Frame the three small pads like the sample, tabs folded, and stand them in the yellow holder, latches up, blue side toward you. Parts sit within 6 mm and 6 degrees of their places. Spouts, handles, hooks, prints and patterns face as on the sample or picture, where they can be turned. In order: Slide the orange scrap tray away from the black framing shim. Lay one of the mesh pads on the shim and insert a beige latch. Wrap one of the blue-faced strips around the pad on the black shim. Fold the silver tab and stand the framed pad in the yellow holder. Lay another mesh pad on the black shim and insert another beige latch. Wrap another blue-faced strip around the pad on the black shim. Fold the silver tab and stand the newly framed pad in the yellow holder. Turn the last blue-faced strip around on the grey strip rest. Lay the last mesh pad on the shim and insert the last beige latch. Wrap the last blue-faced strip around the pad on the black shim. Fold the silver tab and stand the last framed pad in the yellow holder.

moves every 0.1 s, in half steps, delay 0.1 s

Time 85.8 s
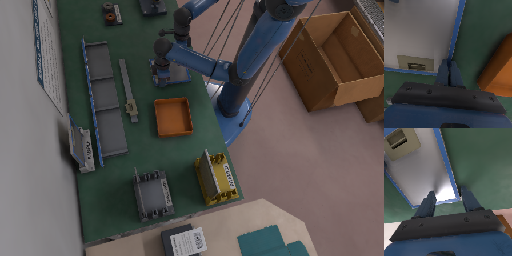C565 R514770460503599484487516598062e561710533 L494770423501600493523493403009e571716406

R505498479493486499500 L506502519
R502498483491496500500 L505502518
R497496490491504500500 L506502515
R494492497492510502500 L505502509
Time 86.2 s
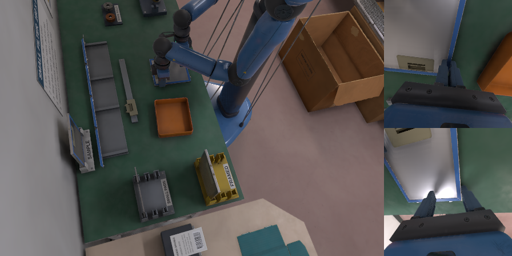C565 R516770459506599486476515596063e559710532 L494770423501600493523493403009e570716406

R490488510492516502500 L505502504
R486486521494518501500 L503502501
R489490526496516502500 L503502501
R493492520498512501500
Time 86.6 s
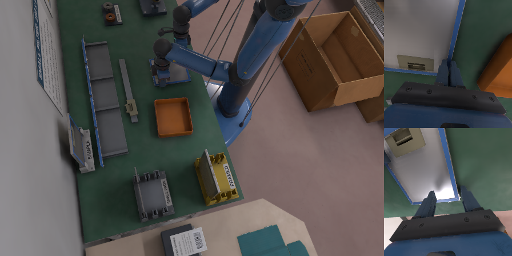C565 R513768461503598482485518597060e563709533 L494770423501600495524495403009e571716406

R495496512500508500500
hold
R500500500
hold
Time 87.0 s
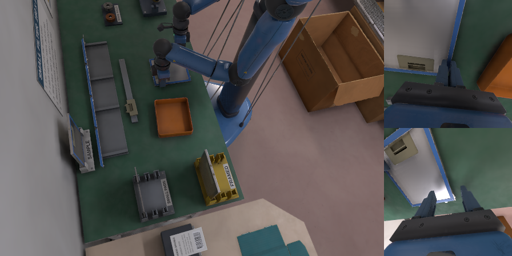C565 R512767464502598481491519598060e567708533 L494770423501600495524495403009e571716406

hold
R493488517 L503484496
R481478531500502500464 L505464488501500502500
R458474523500510500500 L510450465501500506500
R434476504502522499500 L517446440501500511500
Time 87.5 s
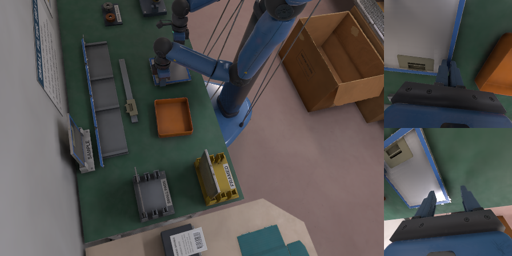C565 R510765468502598481492519598060e570707531 L495767422501600495524495403009e572716406

R414484481504532498500 L521446422501502515500
R403492460505538497500 L524446411501502515500
R400496450505540497500 L525446409501500515500
R399496448504542498500 L526446410501500518500
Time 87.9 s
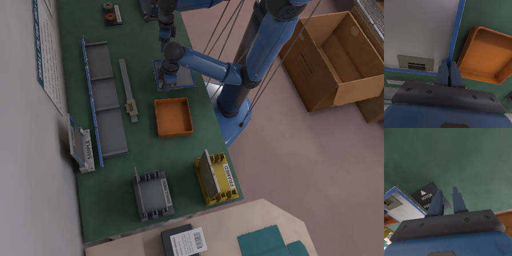C565 R493761464499599483514517598024e559713518 L499755406490599497523500403009e582716404

R400496450504542498500 L526446410499500519500
R401494452504542498500 L528446409499500519500
R401494452504542498500 L531446410499502519500
R401496452504542498500 L531446410499502519500
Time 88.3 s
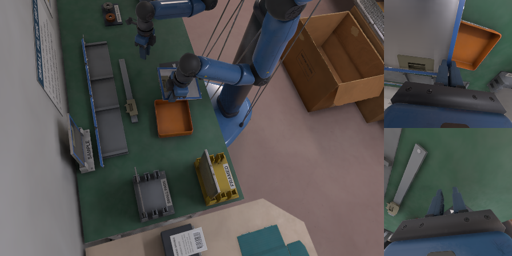C565 R470760453496599487545514588024e538716504 L505742386476597498523504403009e590715408

R401496452504540498500 L532446409500500521500
R400496450504540498500 L532448409498498522500
R400494450504542498500 L535448410496498525500
R401494452504542500500 L540448410497500527500
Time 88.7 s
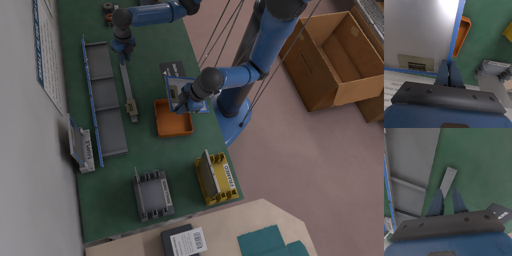C565 R448760442495599491571510570024e517712491 L513731367461592498521507403009e588715414

R403494453504542500500 L545450412495498528500
R404496450504540498500 L548454412491496530500
R412496455502536499500 L551458418489496534500
R422498461502532499500 L554464420490496535500
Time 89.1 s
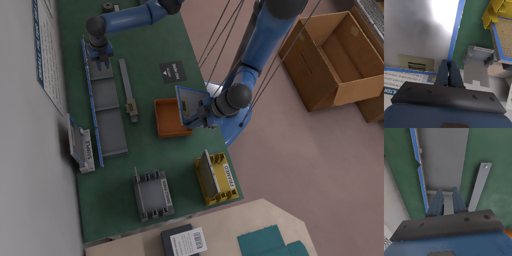C565 R426759431495600496589506545024e496700477 L522720347442581494521507402009e581716413

R441508471502524499500 L558470418488494541500
R461520483501512502500 L560476415487494543500
R483520493501504502500 L560484410486492544500
L560494410484492545500
